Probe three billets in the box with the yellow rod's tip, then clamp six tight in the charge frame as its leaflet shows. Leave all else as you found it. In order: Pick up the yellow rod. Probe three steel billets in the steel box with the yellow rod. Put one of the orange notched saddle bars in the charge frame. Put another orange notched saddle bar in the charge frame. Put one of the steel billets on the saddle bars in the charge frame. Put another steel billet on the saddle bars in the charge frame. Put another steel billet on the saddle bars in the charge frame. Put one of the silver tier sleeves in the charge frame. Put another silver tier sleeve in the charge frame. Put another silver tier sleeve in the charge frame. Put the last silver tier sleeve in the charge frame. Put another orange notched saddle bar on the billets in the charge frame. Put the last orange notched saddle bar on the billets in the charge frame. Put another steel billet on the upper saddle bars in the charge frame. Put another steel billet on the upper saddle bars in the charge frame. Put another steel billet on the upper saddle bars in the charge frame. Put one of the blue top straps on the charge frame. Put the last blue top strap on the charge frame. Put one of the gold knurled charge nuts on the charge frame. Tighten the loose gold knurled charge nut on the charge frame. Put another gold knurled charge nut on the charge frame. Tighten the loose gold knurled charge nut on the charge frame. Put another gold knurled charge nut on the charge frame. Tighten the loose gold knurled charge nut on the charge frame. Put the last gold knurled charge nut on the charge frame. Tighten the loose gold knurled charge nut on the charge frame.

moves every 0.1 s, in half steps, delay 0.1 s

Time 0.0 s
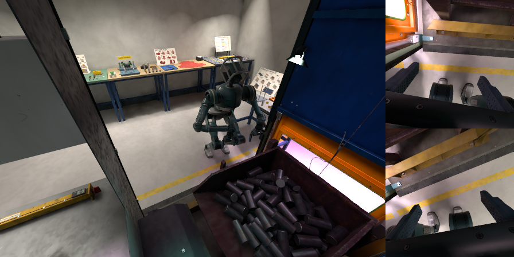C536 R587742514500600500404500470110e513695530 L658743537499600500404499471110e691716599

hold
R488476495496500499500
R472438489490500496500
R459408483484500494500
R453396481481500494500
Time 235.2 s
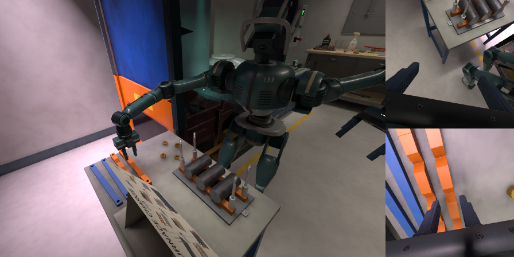C531 R419643419500600500575500566036e462578481 L627589364444583496494500600110e700547429

hold
R502528496
R503558493
R504570495
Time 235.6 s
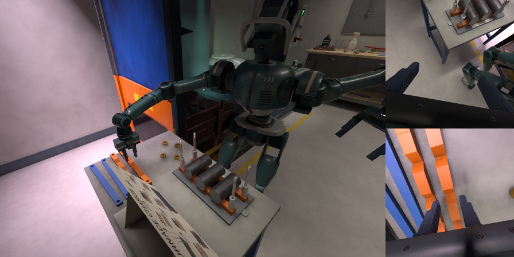C531 R419647419500600500575500566036e462579480 L627589364444583496494500600110e700547429

R501560497
R500544500
R500530500500500500464
R501516502
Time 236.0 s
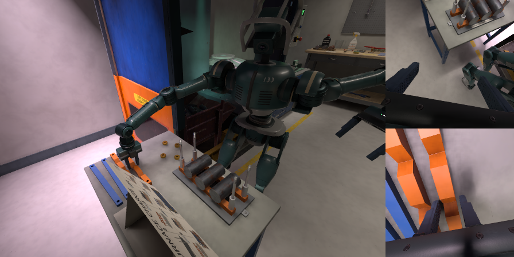C531 R419659418500600500575500566034e465586475 L627589364444583496494500600110e700547429

hold
R500500500
hold
hold
R500478500 L474498508500506500500
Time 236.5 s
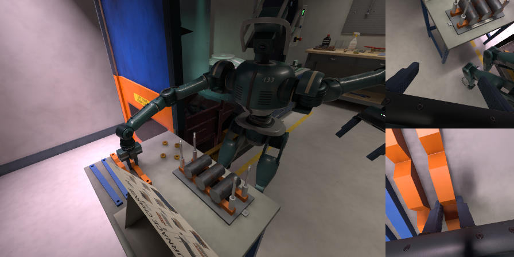C531 R419660418500600500575500566025e465587475 L627589364444583496494500600110e700547429

R503454498 L447494513499512498500
R517418486e481454526 L433492518499516498500
R540386477 L433494518501518497500
R564384470 L433494518501518497500
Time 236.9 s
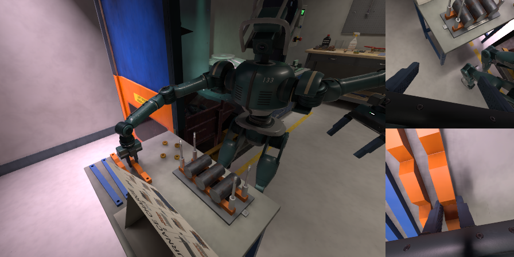C531 R422650417500600501575500566025e462580480 L616587367446584501503501600110e699547417

R579392463 L430494517499518498500
R586398460 L428494518500518500500
R588396459 L428492518500518500500
R591398460e500458486 L432492516499518498500
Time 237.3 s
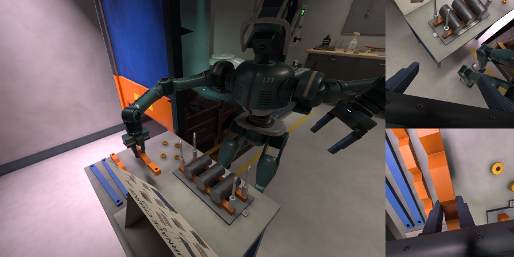C531 R439630410499600501575500566025e461572482 L600586371448585508516500599110e695550398

R592400459e503456479 L431492519499518498500
R597406455e509464470 L430494517500516500500e425592374
R604418454e513468461 L428494518500516500500e399614375
R611438451499498498500e517476453 L430494517500518500500e381602391
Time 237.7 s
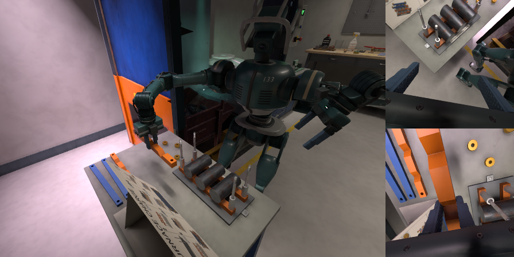C531 R458612402499600501575500566025e462565476 L585584374450586515529500596110e679568373

R618450450e522478445 L428490518499518498500e377562413
R622470449e527488442 L428492518499518498500
R622482449e532490439 L431492519499518498500
R620494450499498498500e537498435 L443496516499514498500
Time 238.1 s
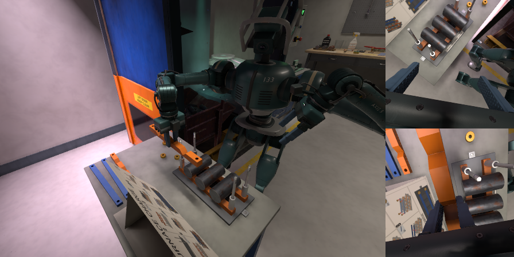C531 R483605392500600501575500566025e468562463 L570583378454586521541500591110e654578357

R612496453e541500435 L456494512500510500500
R596498461e539500443 L474496508500506500500
R570496471e531492460
R538494485
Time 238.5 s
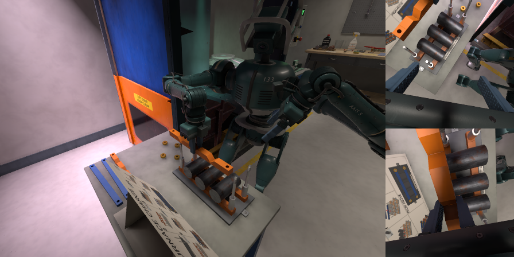C531 R505606383500600501575500566025e476562451 L561582380457587524547499588110e645579354

hold
hold
hold
hold
